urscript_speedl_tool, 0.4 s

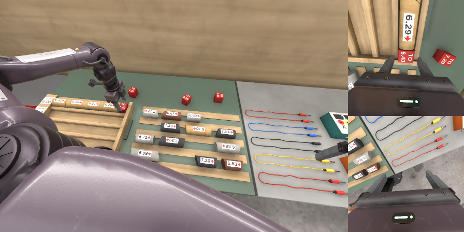R 486 397 88, 0 100 0, 90 0 -44, 110. L -283 571 448, 0 100 0, 13 0 99, 63. Base. Head 26 57. Camera 654, 0 84 54, 100 0 0

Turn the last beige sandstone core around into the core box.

speedl(in_tool([0.000, 0.000, 0.000, 0.00, 0.00, 0.00]), a=5) # right
rq_move(0) # right
speedl(in_tool([-0.087, -0.017, -0.038, -0.01, 0.00, 0.64]), a=5) # left
rq_move(109) # left
set_base([0.000, 0.000, 0.000])
set_head([0.00, 0.00])
